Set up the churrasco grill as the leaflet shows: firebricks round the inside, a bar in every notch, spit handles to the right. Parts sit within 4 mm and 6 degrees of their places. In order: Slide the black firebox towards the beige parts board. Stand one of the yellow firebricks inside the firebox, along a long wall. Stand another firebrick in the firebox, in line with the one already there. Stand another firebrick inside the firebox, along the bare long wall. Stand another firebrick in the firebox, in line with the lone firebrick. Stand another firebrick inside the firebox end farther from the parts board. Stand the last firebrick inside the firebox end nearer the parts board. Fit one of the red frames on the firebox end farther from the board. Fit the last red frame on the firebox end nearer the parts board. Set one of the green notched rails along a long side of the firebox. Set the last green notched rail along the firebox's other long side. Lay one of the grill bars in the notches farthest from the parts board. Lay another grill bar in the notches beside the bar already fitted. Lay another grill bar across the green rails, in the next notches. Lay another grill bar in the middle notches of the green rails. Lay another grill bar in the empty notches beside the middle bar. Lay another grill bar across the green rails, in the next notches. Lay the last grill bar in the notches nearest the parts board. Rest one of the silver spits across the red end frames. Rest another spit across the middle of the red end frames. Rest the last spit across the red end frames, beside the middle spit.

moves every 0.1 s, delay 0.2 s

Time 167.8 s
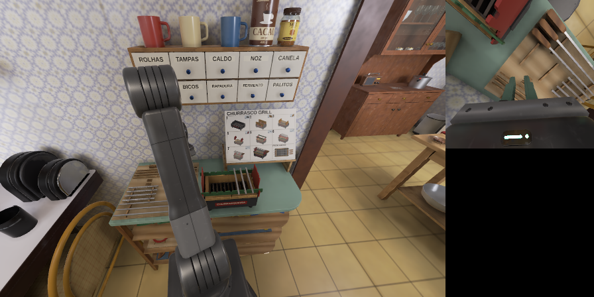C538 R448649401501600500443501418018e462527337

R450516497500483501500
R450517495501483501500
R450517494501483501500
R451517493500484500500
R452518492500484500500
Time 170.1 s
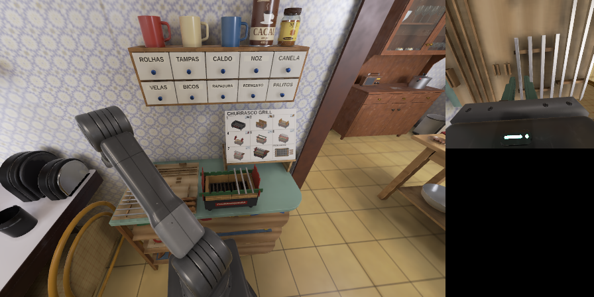C538 R387674393500600500509500400018e426550340

R501518500
R501519499
R501514499
R501507499
hold
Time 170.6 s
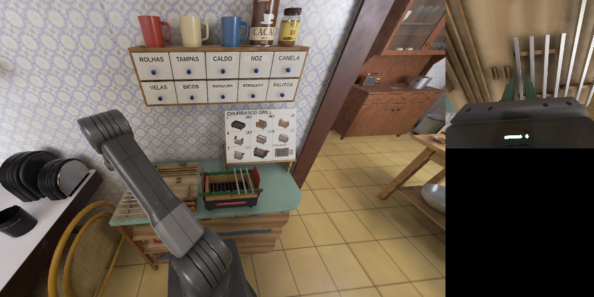C538 R387681393500600500509500400018e424555342

hold
R501499499500500500482
hold
hold
hold
hold
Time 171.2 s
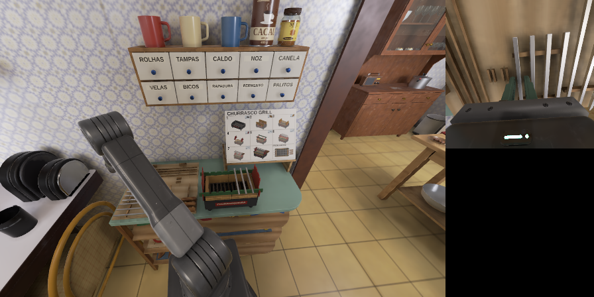C538 R387682393500600500509500400007e423555342

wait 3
R504488499500501500500
R509476499500503500500
R519466498501507500500
R529462496500512500500
R536462495500514500500
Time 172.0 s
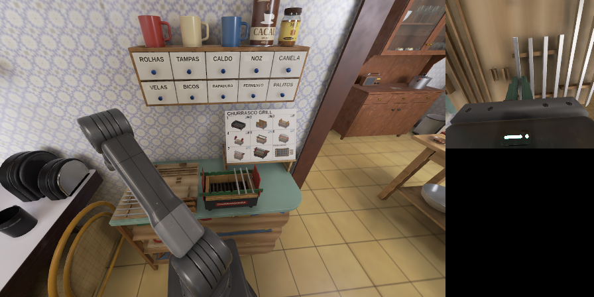C538 R390676393500600500506500400007e429548339

R540465495500515500500
R542467495500516500500
R544469495500517500500
R545471495499517500500
R546473494499517499500
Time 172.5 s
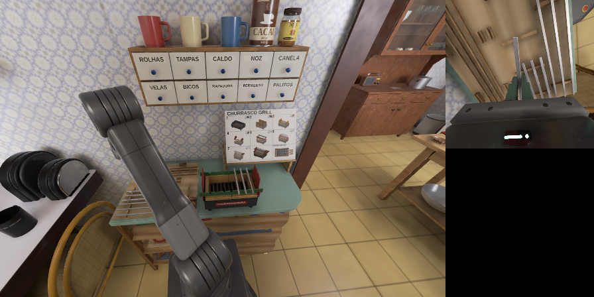C538 R413655391499600501474501403007e446531332

R547475494500517499500
R548476494500518500500
R549478494500518500500
R549480494500518499500
R549482494500517499500
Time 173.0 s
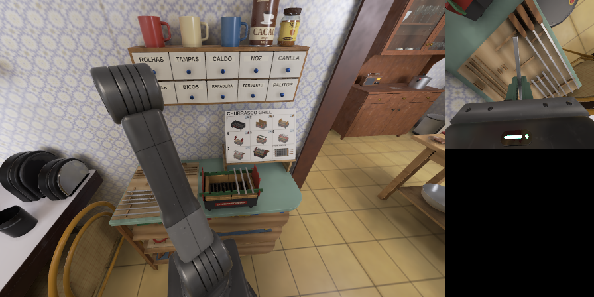C538 R436642388499600500446500416007e464520324

R550484494500517500500
R551486494500518500500
R552489495500518499500
R552493495500518499500
R552495494500518499500
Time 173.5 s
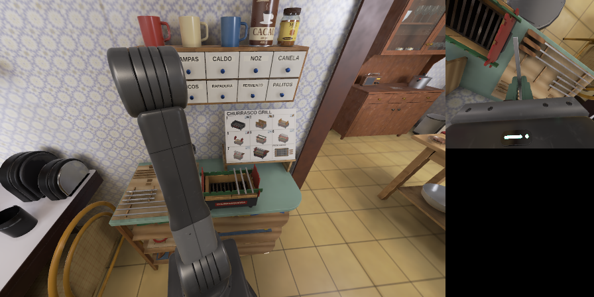C538 R466633385499600500419500442007e478514316

R552499494500518499500
R552503495500517500500
R551509495500517500500
R550514495500516499500
R546522496500515499500
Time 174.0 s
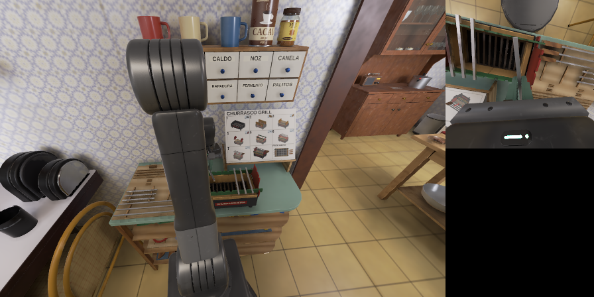C538 R492633383499600500405499469007e487513314

R539528497500513499500
R526527498500508499500
R513522499500503499500
R504512499
hold
